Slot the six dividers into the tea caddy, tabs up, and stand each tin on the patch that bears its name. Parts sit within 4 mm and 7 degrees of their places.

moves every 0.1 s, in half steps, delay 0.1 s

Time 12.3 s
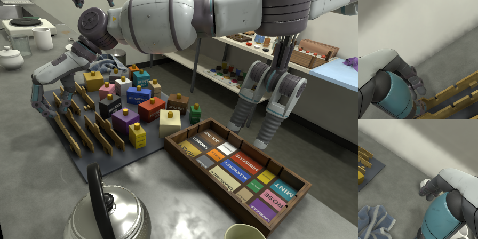C534 R412542523500600501424501435119t521486652i530630654m506630655e496532622 L420591387493599492576511564008t521456653i534428655m509428654e556511391

Lt500495500i500505500m500505500
Lt500495500i500505500m500505500
Lt500497500i500503500m500502500
Lt500497498i499501499m500501499
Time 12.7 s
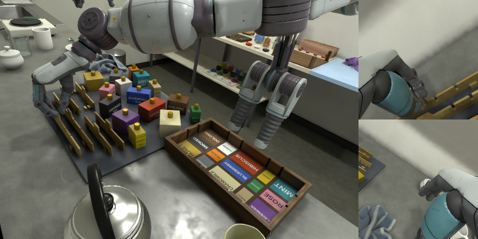C534 R412542523500600501424501435119t521486652i530630654m506630655e496532622 L420590387493599492576511564000t521452654i534433655m509433655e556511391

L500498500t501494497m500501498
L500490500i499501499
L500468500t501493498i499504499m500504499e498476496
L500448500e500466493
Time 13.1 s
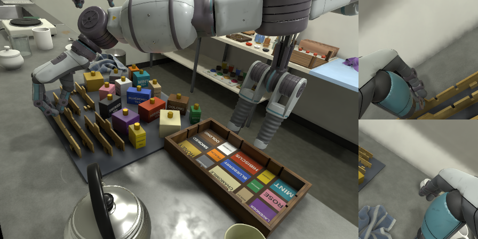C534 R412542523500600501424501435119t521486652i530630654m506630655e496532622 L420589387493599492576511564000t522448652i533433654m509433653e556511391

L503430500t500496499i500504499e503460485
L508432499t500495499m499502499e509462481
L519438494t500494499i499504499m499503499e517464470
L534450490t500493498
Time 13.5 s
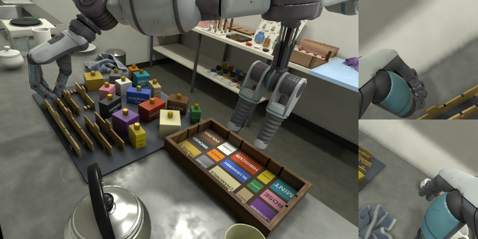C534 R412542523500600501424501435119t521486652i530630654m506630655e496532622 L421575387492599491576511564000t522448652i534435654m509435654e557503388

L566474481
L592482473t500496499i500503499m500502499
L608488465t500499500i500502500m501500500e587478418
L612496465e590480424
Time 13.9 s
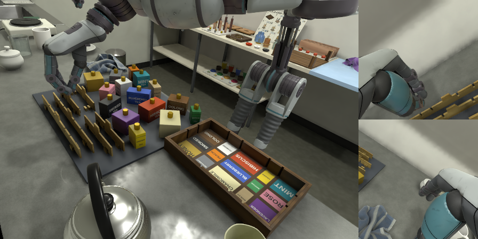C534 R412542523500600500424500435119t521486652i530630654m506630655e496532622 L436569383492599491576512564000t522447653i533435655m509435654e568498376

L611502467i500502499e592486431
L610500468m500502500e595490438
L611500467e597492445
L611502467t500497499m499502499e598492450
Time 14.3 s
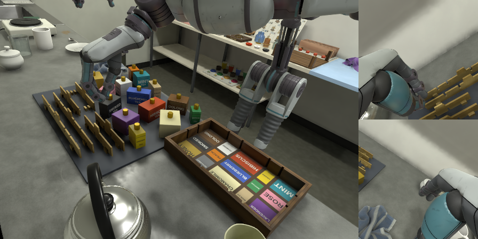C534 R412542523500600500424500435119t521486652i530630654m506630655e496532622 L459569377492599491576512564000t522448653i534435654m510435655e588495361

L611504467e599492456
L612504468e601494460
L611500467e603494464
L611502467e607496469
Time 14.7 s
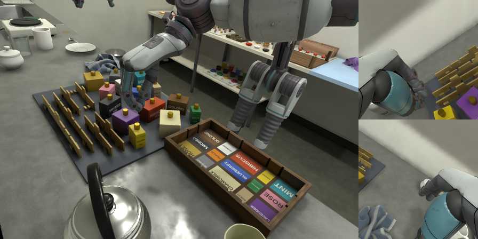C534 R412542523500600500424500435119t521486652i530630654m506630655e496532622 L482569370492599491576512564000t522448653i534435654m509435654e610493352

L611502467e608496475
L611500467500500497500e610494481
L611502467e612496485
L611500467e615496492
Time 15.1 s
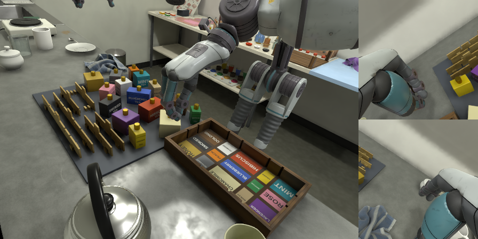C534 R412542523500600500424500435119t521486652i530630654m506630655e496532622 L506569364493599491576512564000t522448653i534435654m509435654e633493346

L610504468e618498497
L607504469e616498503
L597518472e603504508
L579530476e583510508
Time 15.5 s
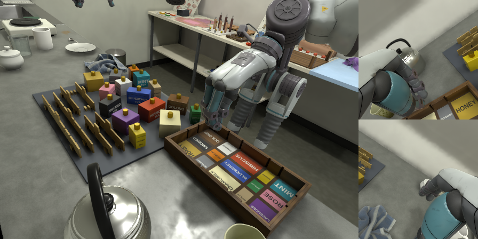C534 R412542523500600501424500435119t521486652i530630654m506630655e496532622 L529570358493599491576511564000t522448653i534435654m509435654e658492346

L549532484
L526536492
L508534496
L501534498
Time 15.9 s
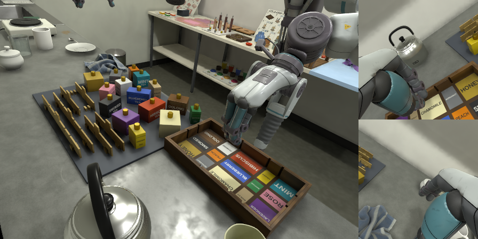C534 R412542523500600501424500435119t521486652i530630654m506630655e496532622 L538577355493599491576511564000t522448653i534435654m509435654e670495347

L499524502
hold
hold
hold
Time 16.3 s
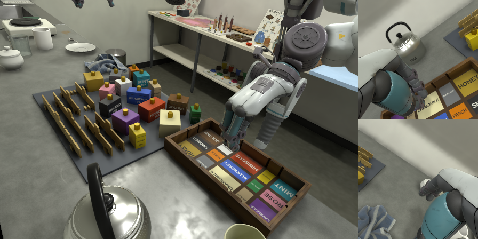C534 R412542523500600501424501435119t521486652i530630654m506630655e496532622 L538581355493599491576511564000t522448653i534435654m509435654e670497347

L497486500
L488476503t500501500i499499500m500498500
L453478513t500507500i500494500m500493500e450488493
L418490524t500511500i500491500m500491500e409494488
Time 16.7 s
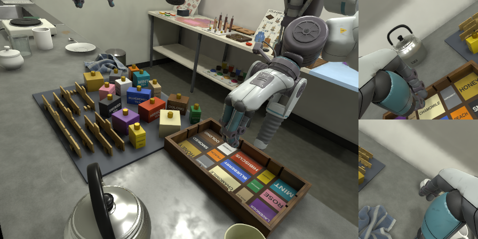C534 R412542523500600501424501435119t521486652i530630654m506630655e496532622 L536578355493599491576511564000t522448653i534434654m509434654e669496347

L394496529i500492500m500492500e385500491
L388502532e381504497
L385498532e380504504
L389496533e381504510
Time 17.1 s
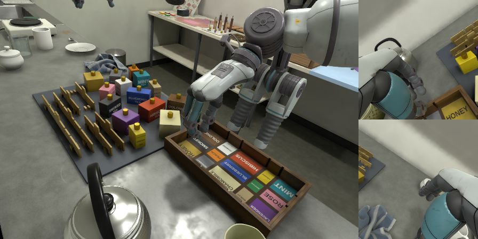C534 R412542523500600501424501436119t521486652i530630654m506630655e496531622 L514577361494599492576510564013t522459653i534426654m509425654e648495345

L392502533e385508515
L390500532e389508520
L388498532e390506526
L389502533e392508530
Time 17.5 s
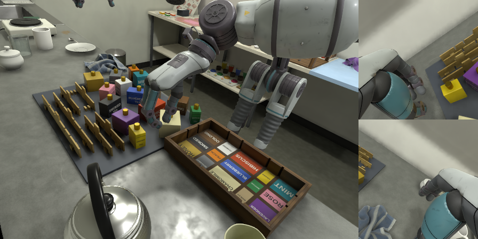C534 R412542523500600501424501436119t521486652i530630654m506630655e496531622 L491577368494599491576510564013t522459653i534425654m509425654e623496348

L389500533e394508537
L389498533e398508542
L389498533e399508547
L390502532e400512553
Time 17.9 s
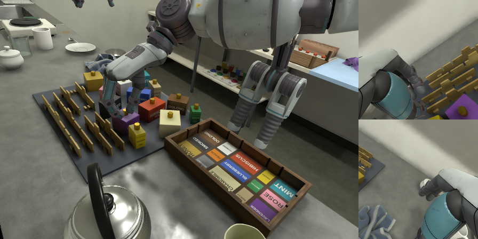C534 R412542523500600501424501436119t521486652i530630654m506630655e496531622 L467577374494599492576510564013t522459653i534425654m509425654e600497355

L389500530e403510558
L388498532e406510565
L389502533e407512570
L390502532e409514577
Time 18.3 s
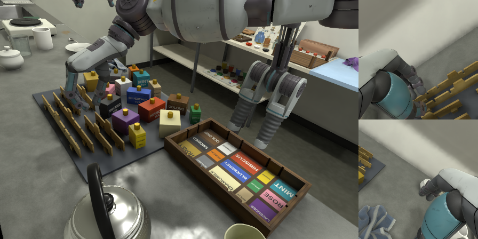C534 R412542523500600501424501436119t521486652i530630654m506630655e496531622 L444577381494599492576510564013t522459653i534425654m509425654e579499368

L396510528e414518581
L407520526e424524581
L438530517e448526561
L465526507
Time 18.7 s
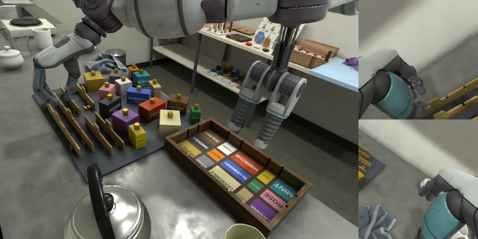C534 R412542523500600501424501436119t521486652i530630654m506630655e496531622 L423580387495600492576509564013t522459653i534425654m509425654e560503385

L487522498
L497524500
L500514500
hold
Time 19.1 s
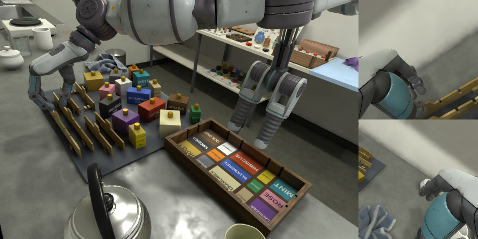C534 R412542523500600501424501435119t521486652i530630654m506630655e496532622 L420585387494599491576510564013t522459653i534425654m509425654e556507390

hold
L500502500
hold
L501504498
L500510500
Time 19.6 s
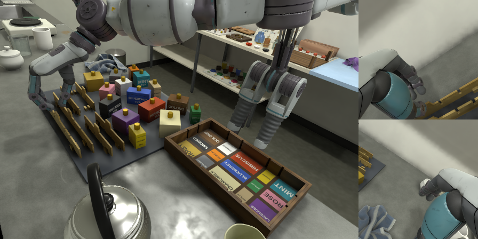C534 R412542523500600501424501435119t521486652i530630654m506630655e496531622 L420585387493599491576511564013t522459653i534425654m509425654e556507390

L498520499
L499526502
L500524500
L500518500
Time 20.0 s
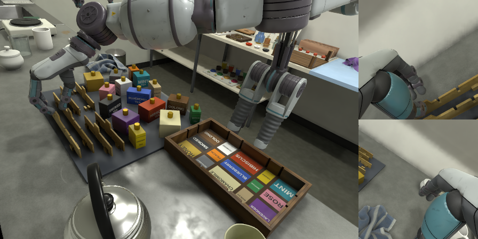C534 R412542523500600501424501435119t521486652i530630654m506630655e496531622 L420588387493599491576511564013t522459653i534425654m509425654e555510391

L500508497
L500504500
hold
hold
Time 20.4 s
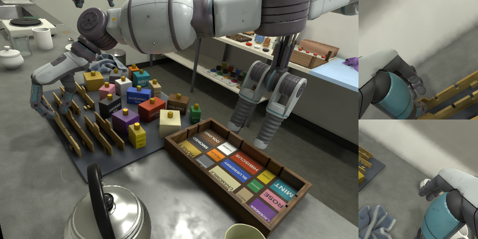C534 R412542523500600501424501435119t521486652i530630654m506630655e496531622 L420591387493599491576511564013t522459653i534425654m509425654e555511392

Lt500499500i500501500m500501500
L500500500500498500500t500496500i500504500m500504500
hold
Li500505500m500504500
Lt500497500i500505500m500504500
Lt499497500i500505500m500504500
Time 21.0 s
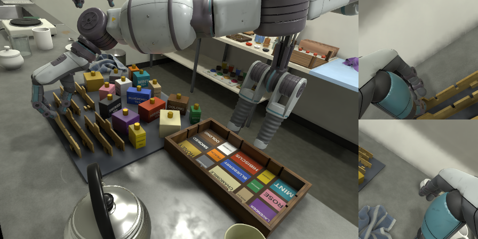C534 R412542523500600501424501435119t521486652i530630654m506630655e496531622 L420591387493599491576511564006t522455653i534429655m509429654e555511392

Li500505500m500504500
Lt500499500m500504500
L500496500t500498499i499501499m500500499
L500490500t501494498i499502499m500501499
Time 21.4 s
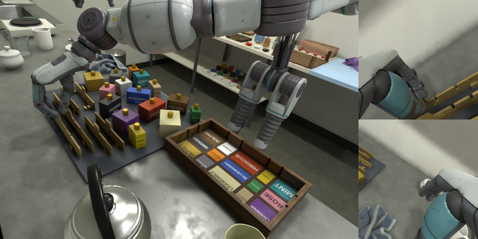C534 R412542523500600501424501435119t521486652i530630654m506630655e496531622 L420591387493599491576511564000t521454653i534434655m509433654e555511392

L500470500t501491497i499503498m500501498e501478491
L501448498m500502499e504466488
L502430497t501494498e506458485
L508426499t501497499i499502499e510458480
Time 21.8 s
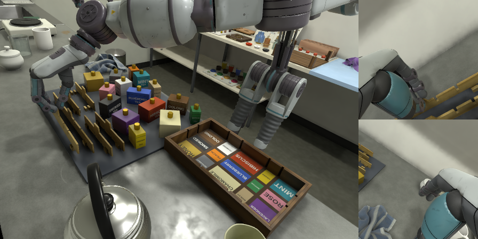C534 R412542523500600501424501435119t521486652i530630654m506630655e496532622 L420585387493599491576511564000t522452652i534434654m509433654e555507390

L520438497e520464470
L537456490e533472458
L565472478e556476437
L593482471e578478421
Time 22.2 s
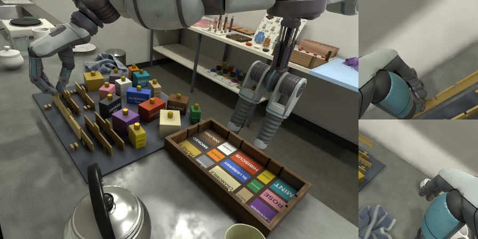C534 R412542523500600501424501435119t521486652i530630654m506630655e496532622 L424572386493599491576511564000t522453652i533434654m509433654e560500384

L609490466e590482417
L614496466e595486423
L612500468e595490431
L610502468e596492436
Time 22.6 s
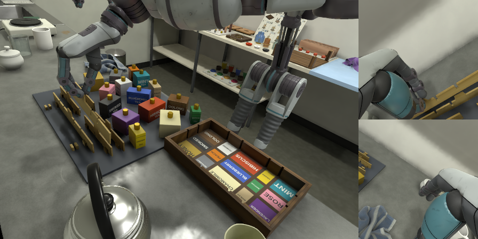C534 R412542523500600500424500435119t521486652i530630654m506630655e496532622 L445569380492599490576512564000t522453652i533434654m509433653e578496368

L610502468e598492443
L610500468e599492449
L611500467e603492454
L614506466e605494458
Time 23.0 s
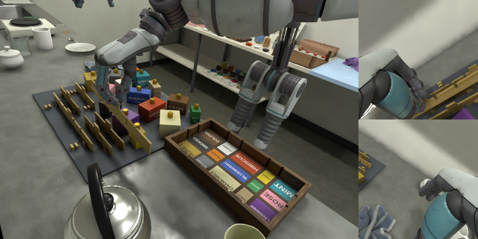C534 R412542523500600500424500435119t521486652i530630654m506630655e496532622 L468569374492599490576512564000t522453652i533434654m509433653e599494356

L614502466e608492465
L611500467e610494468
L610502468e610496474
L612506468502502497500e614496479
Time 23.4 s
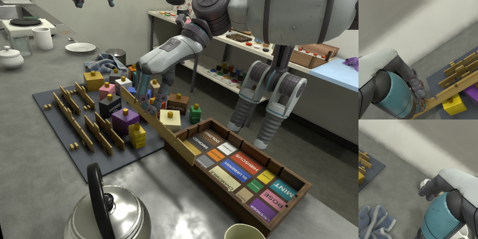C534 R412542523500600500424500435119t521486652i530630654m506630655e496532622 L491569368492599491576512564000t522453652i533434654m509433653e622493348

L611500467e617494486
L611500467e617496492
L611502470e618498497
L608506470e616498503
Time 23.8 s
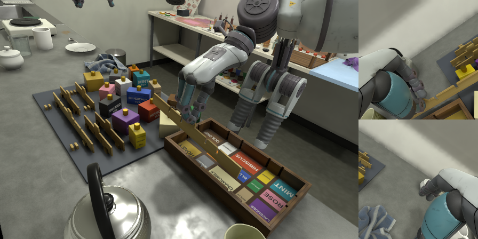C534 R412542523500600500424500435119t521486652i530630654m506630655e496532622 L515569361493599491576511564000t522453652i533434654m509433653e646493345

L596514471e603502508
L579526476e583508511
L551534485e551512508
L525534493e522510504
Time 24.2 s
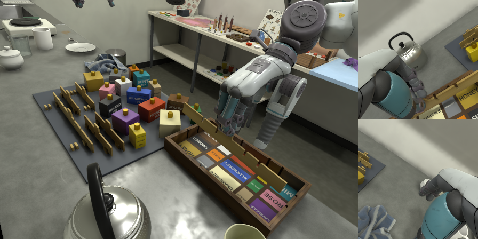C534 R412542523500600501424500435119t521486652i530630654m506630655e496532622 L536572356493599492576511564000t522453652i533434654m509433653e668493347

L510540497
L501534498
L500520500
hold
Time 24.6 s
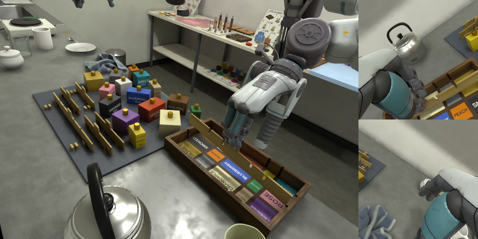C534 R412542523500600501424501435119t521486652i530630654m506630655e496532622 L539580355494599492576510564000t522453652i533434654m509434653e671496348

L500500500
Lt500496499i500502500m500501500
hold
hold
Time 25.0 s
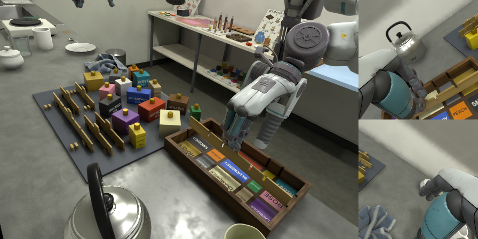C534 R412542523500600501424501435119t521486652i530630654m506630655e496531622 L539581355494599492576510564000t522453652i533433654m509433653e671496348

L500492500i500503499
L500486500t500497499m500501499
L500488500t501496499i499503499
Lt501495499m500502499
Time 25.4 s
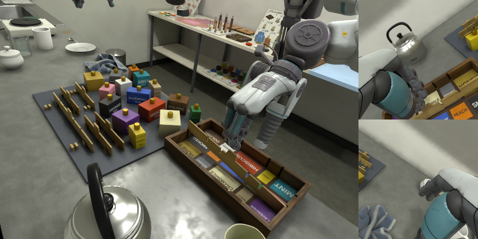C534 R412542523500600501424501435119t521486652i530630654m506630655e496532622 L539579355494599492576510564000t522450652i533435654m509434653e671496348

Li499503499
hold
L501502498502500501500t500498499i500501499m499500500
L502506497503500502500t500504500i500495500m500495501
L504512495506500505500t500510501i501490501m500491501
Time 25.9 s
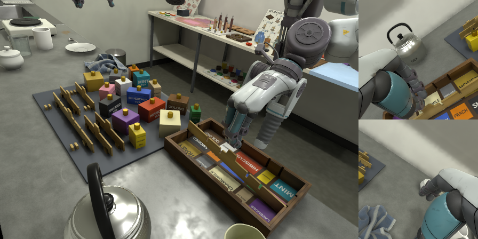C534 R412542523500600501424501435119t521486652i530630654m506630655e496532622 L539579355493599492576510564000t522449652i533436654m509435653e671496348

L505516494510502507500t500511502i501490501m501490501
L504518491511502508500m500494501
L504520491512500507500i500497500
L502520494509500504500t500501500
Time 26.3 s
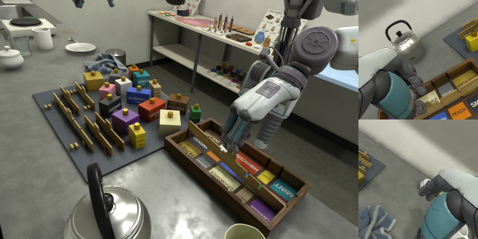C534 R412542523500600501424501435119t521486652i530630654m506630655e496532622 L540582354489599498576510564013t521459653i534425655m509425654e675497348

L501520498
L499518502
L498518503
L499514502
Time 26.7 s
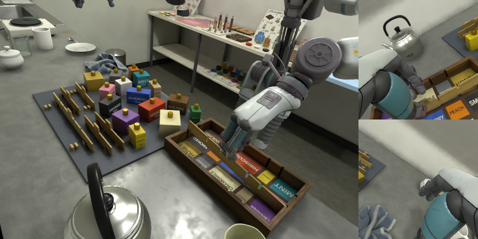C534 R412542523500600501424501435119t521486652i530630654m506630655e496532622 L540586354487599502576508564015t522459653i534424655m509425655e676499349

L500510500
L500506500
hold
hold
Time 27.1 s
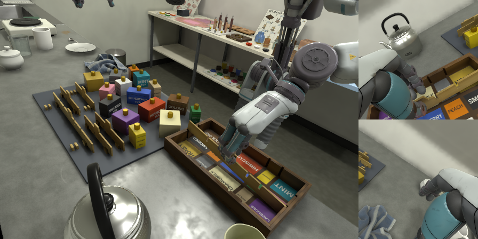C534 R412542523500600501424501435119t521486652i530630654m506630655e496532622 L540589354487599502576508564015t522459653i534424655m509425655e675500349

Lt500499500i500501500m500501500
L499498502t500496500i500505500m500504500
Lt500495500m500505500
Lt500495500i500506500m500505500
Lt500495500i500506500m500505500
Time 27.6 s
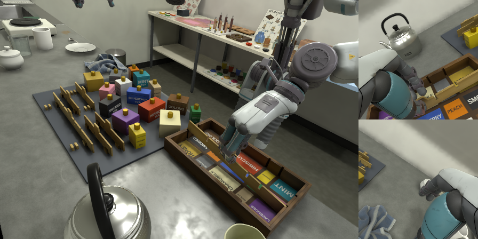C534 R412542523500600501424501435119t521486652i530630654m506630655e496532622 L539588354487599502576508564007t522456653i534429655m509429655e675500349

Lt500496500i500506500m500505500
Lt499500500i500503500m500502500
Lt500496499i499502499m500501499
L500498500t501492497i499502498m500502498
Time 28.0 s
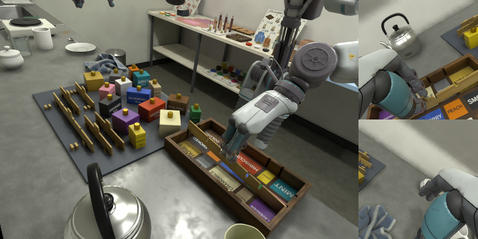C534 R412542523500600501424501435119t521486652i530630654m506630655e496532622 L539588354487599502576509564002t521455654i534433655m509432655e675500349

L498494499498498499500t501489496i499503498m500503498
L497486500495498496500t501491497i499504498
L496482502492500494500t501491497i499506498m499505498
L496480502490500493500
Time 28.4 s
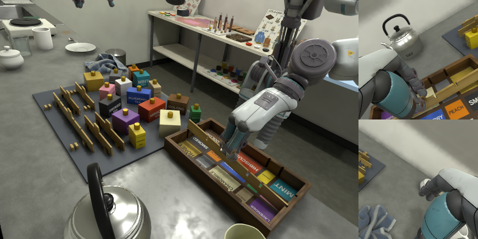C534 R412542523500600501424501435119t521486652i530630654m506630655e496532622 L539586354489599500576509565000t522452653i534432655m509432654e674500349

L498482503492500494500e485486497
L499486502494500495500m500504498
L498490499495500496500
L500498500
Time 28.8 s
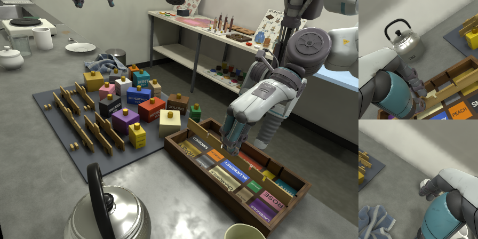C534 R412542523500600501424501435119t521486652i530630654m506630655e496531622 L539583354493600494576509564000t522453653i534433654m509432654e671497348

hold
hold
L499504502500500497500
L499506502499498494500
L499508502
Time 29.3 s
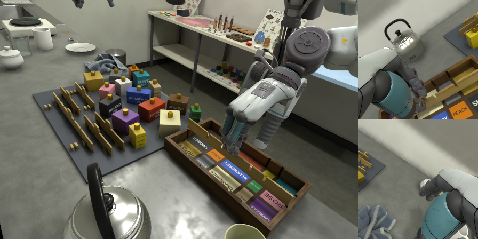C534 R412542523500600501424501435119t521486652i530630654m506630655e496531622 L539583354494600494576509564000t522453653i534433654m509432654e670497348

L498508499
L500510500
L500510500
hold
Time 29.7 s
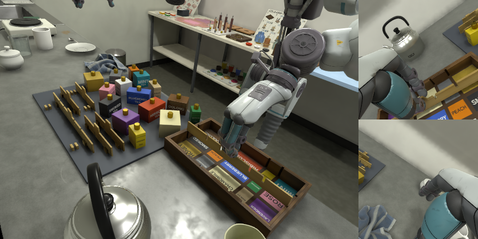C534 R412542523500600501424501435119t521486652i530630654m506630655e496531622 L539585354496600494576508565000t522453653i534433654m509432654e669498347

hold
hold
L500508500
L500518500
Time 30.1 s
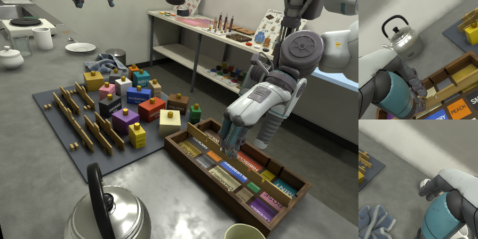C534 R412542523500600501424501435119t521486652i530630654m506630655e496531622 L539586354496600493576508565000t522453653i534433654m509432654e669498347

L502526501
L500524500499500502500
L500524500
L500520500
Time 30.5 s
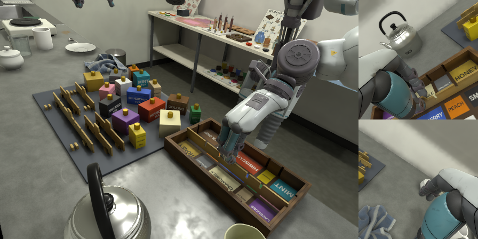C534 R412542523500600501424501435119t521486652i530630654m506630655e496531622 L539591354495600493576508565000t522453653i534433654m509432654e668500347

L500510500
hold
hold
Lt501495499i499502499m500502499
Lt500501500i500501500m500501500
